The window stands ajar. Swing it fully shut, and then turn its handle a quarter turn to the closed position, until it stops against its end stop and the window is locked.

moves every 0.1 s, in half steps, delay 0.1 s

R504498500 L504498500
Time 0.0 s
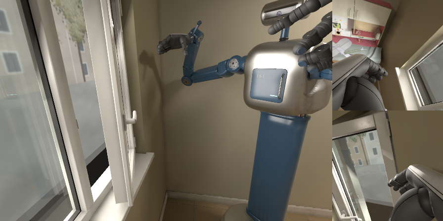C517 R509486514477561424404475510137t521485675i530648677m506649678r482650673l460647646e552541632 L565489343428559538520465592136t521515675i530352677m506351678r482350673l460353646e697518325

Lt510495502i500495498m500499500
Lt552463501i502479490m500487498r500495499l500499499
R503498502 Lt582419481i505460476m500467494r498483494l496494496
Lt571384452i507452465m500451483r495459479l491486490
L503498502t514378433i506465472m501449471r494454471l485474478
Lt475412447i503483484m501473482r496472481l487476478
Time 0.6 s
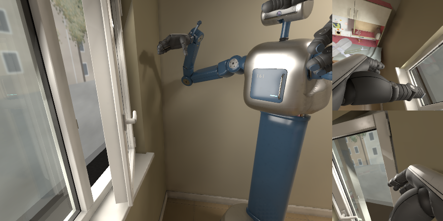C517 R509486514477561424404475510137t521485675i530648677m506649678r482650673l460647646e552541632 L565489343428559537519465592102t605441658i534318659m506317672r480330666l457351644e697518325

Lt474458474i502492492m500485487r498486487l492486486
Li500507504m500496496r499493492
Lt503512512i497566524m500538523r500511509l499503502
Lt495525524i493625497m501619520r504583530l503535519
Lt480539531i493619444m501651463r509641494l516594508
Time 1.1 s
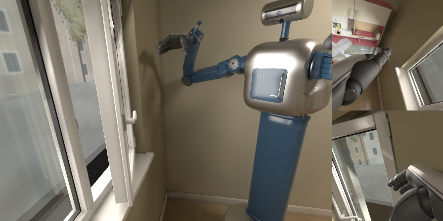C517 R509486514477561424404475510137t521485675i530648677m506649678r482650673l460647646e552541632 L565489343428559537520465592029t585358611i536322659m506294656r476299642l445332629e697518325

Lt465537524i496568426m501609421r509627433l523610460
Lt471526515m501539425r506564414l516574430
Lt485512504l510523446
Lt496506502i500499492m500498489l504500481
Lt500503501m500499496r500499496l501498493
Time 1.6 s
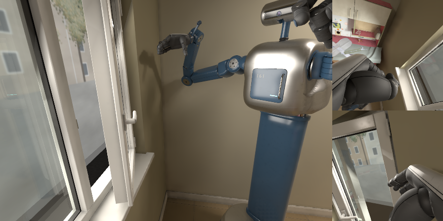C517 R509486514477561424404475510137t521485675i530648677m506649678r482650673l460647646e552541632 L565489343428559538520465592000t551404645i529442596m508444595r486447587l468448584e697518325

Lt505525519
Lt504527519
Lt497529519
Lt490532515
Lt487533513
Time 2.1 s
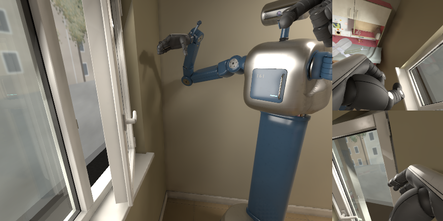C517 R509486514477561424404475510137t521485675i530648677m506649678r482650673l460647646e552541632 L565489343428559538520465592000t552435666i529440590m508443591r486446583l469446577e697518325

Lt486534509
Lt485535505
Lt484535501
Lt487531498
Lt492521498
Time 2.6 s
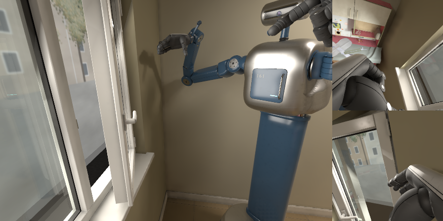C517 R509486514477561424404475510137t521485675i530648677m506649678r482650673l460647646e552541632 L565489343428559537520465592022t531485679i529440590m508443591r486446583l469446577e697518325

Lt496512499
Lt499506500
Lt499506499
Lt499507499
Lt499507498
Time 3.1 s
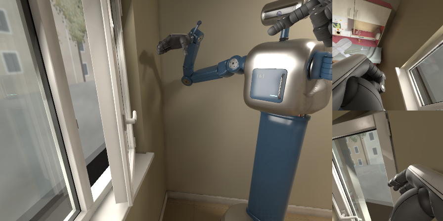C517 R509486514477561424404475510137t521485675i530648677m506649678r482650673l460647646e552541632 L565489343428559538520465592046t522509677i529440590m508443591r486446583l469447577e697518325

L506496501t499505499
hold
hold
L504498500
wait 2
R504504500 L504504500
R504514500e501512503 L504514500e496518500
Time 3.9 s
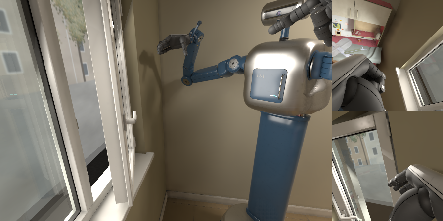C517 R509486514477561424404475510137t521485675i530648677m506649678r482650673l460647646e552542632 L565488343428559538520465592052t521515675i529440590m508443591r486446583l469447577e697518325

R504524500e501522503 L504526500e493530500
R504534500e499532502 L503536502e496538500
R502542501e500544500 L502542501e497544501
R503548502e501548498 L503546502e497548501
R504544500e500544500 L503544502e497546501
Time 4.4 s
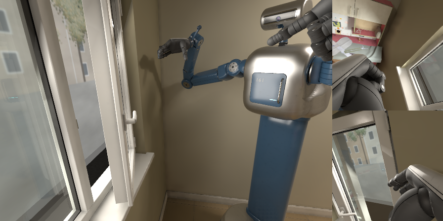C517 R509496514477561424404475510137t521485675i530648677m506649678r482650673l460647646e552553632 L565498343429559538520465592052t521515675i529440590m508443591r486446583l469447577e698528325

R504540500e499540502 L504540500e497544501
R504538500e501536503 L504538500e496544500
R503536502e501534503 L504536500e496540500
R503538502e501536503 L504538500e496542500
R503542502e501540503 L504540500e496544500
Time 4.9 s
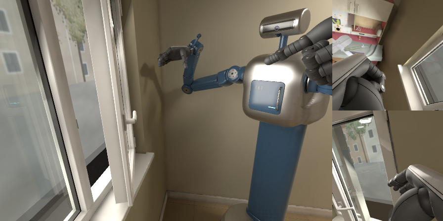C517 R509506514477561424404475510137t521485675i530648677m506649678r482650673l460647646e552562632 L565508343428559538520465592052t521515675i529440590m508443591r486446583l469447577e698537325

R504542500e501540503 L503542502e493546500
R504538500e499536502 L502538501e493544500
R504538500e499536502 L502538501e493542500
R503538502e501536503 L504538500e496544500
R503538502e501536503 L504540500e496544500
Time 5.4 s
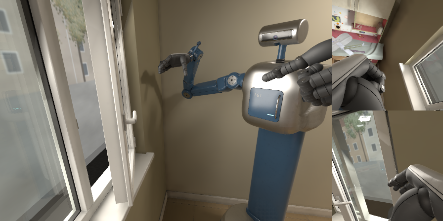C517 R509517514477561424404475510137t521485675i530648677m506649678r482650673l460647646e552573632 L565519343428559538520465592052t521515675i529440590m508443591r486446583l469447577e698548325

R504538500e499534502 L504538500e496542500
R504542500e499538502 L503540502e496544500
R503542502e501540503 L504542500e493546500
R503542502e501542503 L503544499e495548501
R504538500e499536502 L502540501e493544500
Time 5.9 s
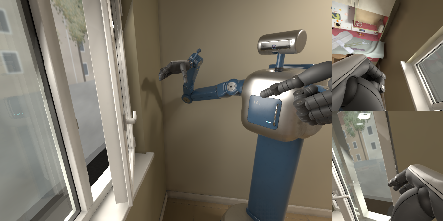C517 R509529514477561424404475510137t521485675i530648677m506649678r482650673l460647646e552585632 L565531343428559537520465592052t521515675i529440590m508443591r486446583l469447577e698559325

R504530500e500526504 L503530502e491540499
R503520502e499512506 L504518500e488530500
R503508502 L504508500
hold
hold
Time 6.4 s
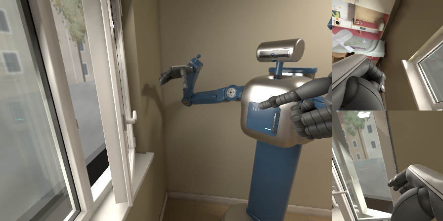C517 R509536514477561424404475510137t521484675i530648677m506649678r482650673l460647646e551591632 L565538343428559538520465592052t521515675i529440590m508443591r486446583l469447577e697568325

hold
hold
L492500509495502501500
L480502521489504503500
L462506540480506506500
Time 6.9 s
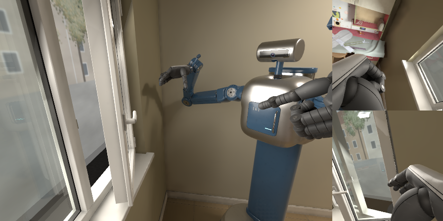C517 R510536514477561424404475510137t521484675i530648677m506649678r482650673l460647646e551591632 L564538344429560537521468592052t521515675i529440590m508443591r486446583l469447577e695568325

L447510557472508509500
L436510567467510508500
L433510569464512509500
L433510569463512511500e439506508
L435512569465512512500e440504511
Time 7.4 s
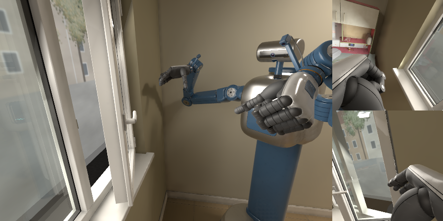C517 R509536514477561424404475510137t521484675i530648677m506649678r482650673l460647646e551591632 L550541357428564527530492595052t521515675i529440590m508443591r486446583l469447577e683569326

L435512568465512512500
L436514567466512510500
L434512567465512512500
L434512567465512512500e434508521
L436514567465512512500e437504523
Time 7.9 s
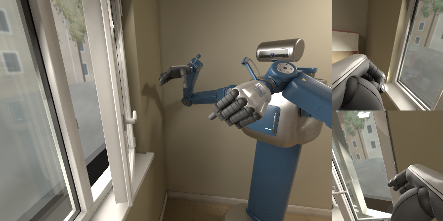C517 R509536514477561424404475510137t521484675i530648677m506649678r482650673l460647646e551591632 L529545376425564513540529587052t521515675i529440590m508443591r486446583l469447577e662570331

L436512567465512512500e436510525
R505498499 L436514567465512512500e434514528
L436514564465512512500e440512527
L436512564465512512500e440508529
L436514564465512512500e442506530
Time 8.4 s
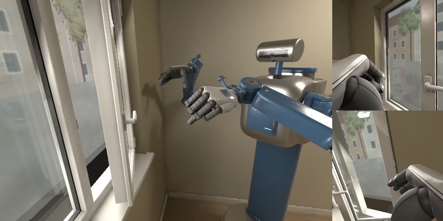C517 R509536514477561424404475510137t521484675i530648677m506649678r482650673l460647646e551591632 L512548392421561502545556570052t521515675i529440590m508443591r486446583l469447577e649571336

L436516564465512512500e444508531
L436516564465512512500e445510533
L436514564466512510500e442510538
L436514564466512510500e444508539
L434516563465514512500e451506536
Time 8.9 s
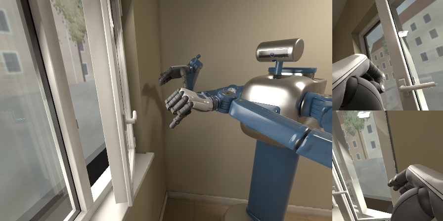C517 R509536514477561424404475510137t521484675i530648677m506649678r482650673l460647646e551591632 L494552409416553491545578542052t521515675i529440590m508443591r486446583l469447577e634571345

L437514562467514513500e452504537
L444512555470512510500e455500536
L452510548474510508500e463502531
L467506532481508508500e470502526
L482504517488506504500e484508516
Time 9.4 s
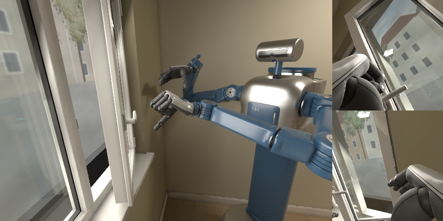C517 R509536514477561424404475510137t521484675i530648677m506649678r482650673l460647646e551591632 L477555425411543486542590512052t521515675i529440590m508443591r486446583l469447577e621570354

L494500506e493508508
Le494504506
hold
hold
hold
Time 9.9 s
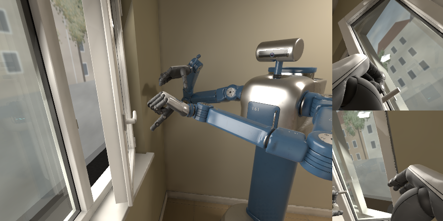C517 R509536514477561424404475510137t521484675i530648677m506649678r482650673l460647646e551591632 L474556427410541486541591506052t521515675i529440590m508443591r486446583l469447577e619571356

hold
L505498496
hold
hold
hold
L490500497
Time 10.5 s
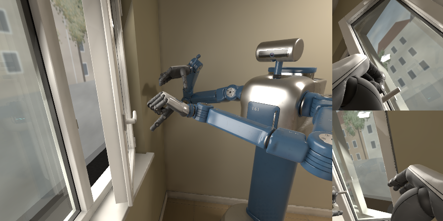C517 R509536514477561424404475510137t521484675i530648677m506649678r482650673l460647646e551591632 L473556427410541486540591507052t521515675i529440590m508443591r486446583l469447577e620571356

L474504493
L454508491e472506527
L440510487499500502500e470508531
L439506489e469504533
L449502488e474502528
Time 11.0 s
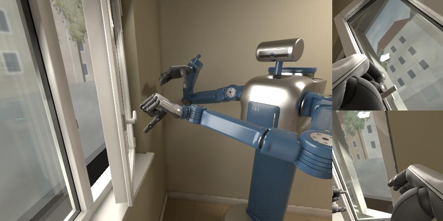C517 R509536514477561424404475510137t521484675i530648677m506649678r482650673l460647646e551591632 L464557425410541485541591506052t521515675i529440590m508443591r486446583l469447577e615572360

L455496489501506503500e478506524
L456494488501514503500e484508518
L445498486502520501500e483506520
L435500484502524501500e476508528
L426500488502526501500
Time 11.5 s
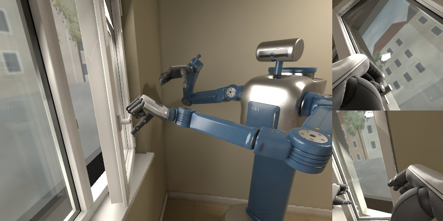C517 R510536514477561424404475510137t521484675i530648677m506649678r482650673l460647646e551590632 L449557423409541493540591503052t521515675i529440590m508443589r486446583l469447577e611571365

L428500492501526503500
L439500496501524503500
L452498499501520503500
L464496502501514503500
L473498502501510503500
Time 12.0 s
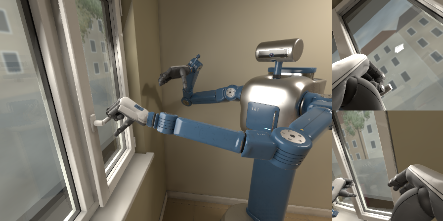C517 R509536514477561424404475510137t521484675i530648677m506649678r482650673l460647646e551590633 L429558422410541514541591493052t521515675i529440590m508443590r486446583l469447577e601577379

L484498504
L489502503
hold
hold
hold
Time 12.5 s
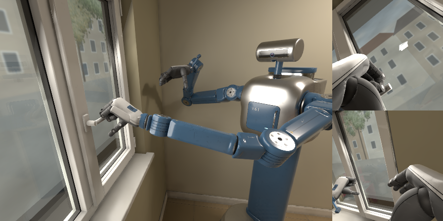C517 R510536514477561424404475510137t521484675i530648677m506649678r482650673l460647646e551590632 L425558423410540517540591492052t521515675i529440590m508443589r486446583l469447577e598581384

L497510501493500500500
L496522500485500502500
L492538498474502505500
L488554493466502505500
L484566488464500506500
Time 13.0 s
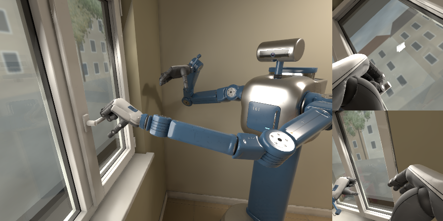C517 R511535514477561424404475510137t521484675i530648677m506649678r482650673l460647646e551591632 L426559422409540511537590479054t521515675i529440590m508440590r486446583l469447577e597584387

L480576483464500506500e488560551
L478572478464500506500e492542537
L479564473465500504500e492522525
R496500495 L479558469465498500500e493502515
L479554464466496498500e493488508
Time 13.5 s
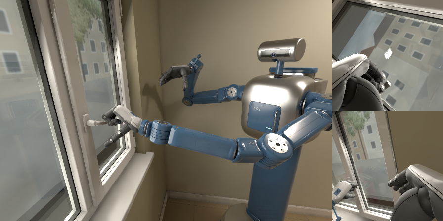C517 R510536514477561424404475510137t521484675i530648677m506649678r482650673l460647646e552591632 L425568419407537498533581451054t521515675i529440590m508440589r486446583l469447577e597587388

L479552462464494497500e492478505
L477552456464492497500e492476505
L478550452465490496500
L478548447466490494500
R494500494 L477540444465488496500
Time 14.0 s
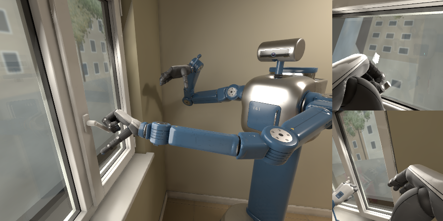C517 R511536515476561424404475510137t521484675i530648677m506649678r482650673l460647646e552590633 L424574413408534480537560429053t521515675i529440590m508440588r486446583l469447577e598578383

R495500492 L480538437465486496500
L480534432465486496500
L481528430465486496500
L480522428466486498500
L480518425465486500500
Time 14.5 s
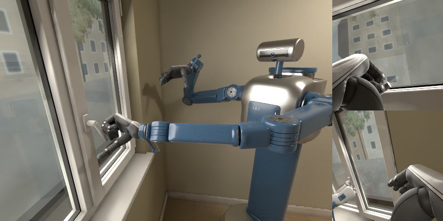C517 R510536515477561424404475510137t521484675i530648677m506649678r482650673l460647646e552590633 L423578405412525460546533418053t521515675i529440590m508441587r486446583l469447577e598564381

L480512420467486501500
L480506420466486503500
L480500420467488504500
L480494425470492503500
R500500496 L482492433477494503500
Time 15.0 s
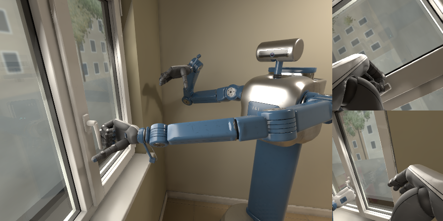C517 R510536515477561424404475510137t521484675i530648677m506649678r482650673l460647646e552589633 L422578394416503446554505416053t521515675i529440590m508442585r486446583l469447577e597558384

L485490440486496501500
L485492440495496501500
L486492442500496500500
R497500486 L488492439
hold
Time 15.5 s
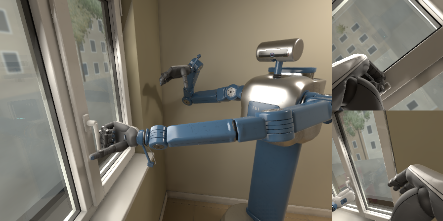C517 R510536516477561424404475510137t521484675i530648677m506649678r482650673l460647646e552589633 L421578393416496445555497417053t521515675i529440590m508441584r486446583l469447577e596559385

L486492442
L493492456
L508492472e502478497
L534492490504498500500e519454476
L566494507507500500500e529440459
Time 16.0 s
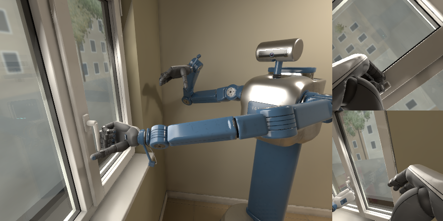C517 R509536514477561424404475510137t521484675i530648677m506649678r482650673l460647646e551589633 L423578393417496444556497417053t521515675i529440590m508441589r486446583l469447577e597554383

L595494513
L612488519504502498500
R513494513 L615488511
R506496509 L608492503503500499500e555464447
R500500500 L602500487
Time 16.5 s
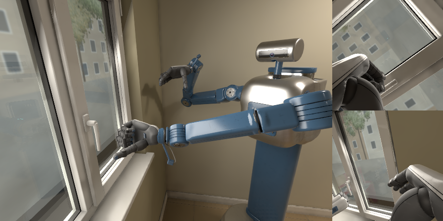C517 R510536514476561424404475510137t521484675i530648677m506649678r482650673l460647646e551592631 L445577393417499444556500417052t521515675i529440590m508443591r486446583l469447577e612538367

R497500493 L593502477
R498500487 L574502474
L551500482e527486482
L529498494e509490496
L513496501e499496502
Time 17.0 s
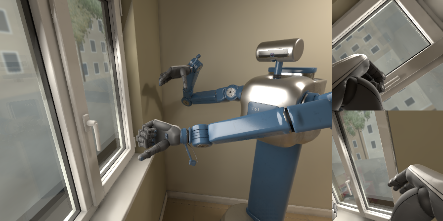C517 R509536513477561424404475510137t521484675i530648677m506649678r482650673l460647646e551591632 L466578390417499444556501417052t521515675i529440590m508443591r486446583l469447577e626533355

Le492502505
hold
R504498498 L504498498
hold
L508496495
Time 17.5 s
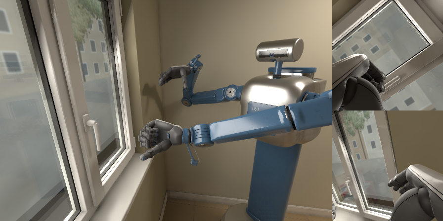C517 R509536514477561424404475510137t521484675i530648677m506649678r482650673l460647646e551591632 L467578390417499444556500417052t521515675i529440590m508443591r486446583l469447577e627532355

L508496495
hold
hold
hold
Li500503504m500500501
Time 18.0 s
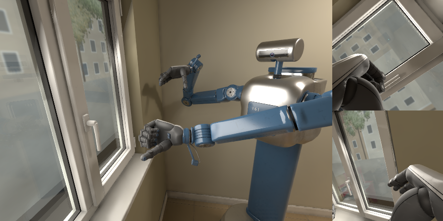C517 R509536514477561424404475510137t521484675i530648677m506649678r482650673l460647646e551591632 L467577390417499444556500417052t521515675i529440590m508443591r486446583l469447577e627532354

Li499509532m500503514r500502505l501501501
Li500487571m499489553r500503534l502507515
Li501434582m498449579r496468578l500496553
Li501410553m497419568r493426583l495451574
Li500435517m497430534r497412552l493400549
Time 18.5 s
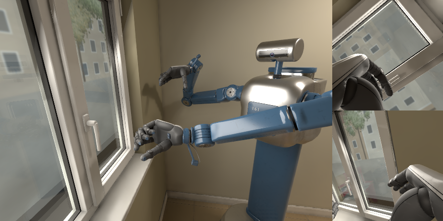C517 R509536514477561424404475510137t521484675i530648677m506649678r482650673l460647646e551591632 L467577390417499444556500417082t521515675i530407676m505417661r485438644l468453614e627532354

L504498500i500469498m501463507l491416517
Li500486496m500478500r502477499l493459495
Lm501486499r500484497l499491496
Ll499494497
Ll499495498
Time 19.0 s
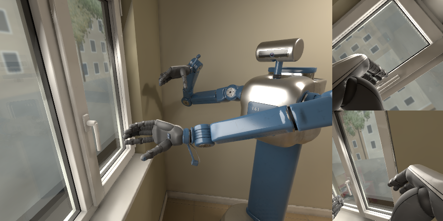C517 R509536514477561424404475510137t521484675i530648677m506649678r482650673l460647646e551591632 L467578390417499444556500417136t521515675i530357679m506351678r482353673l461357648e627532354

hold
Lr500499500l500498499
hold
hold
hold
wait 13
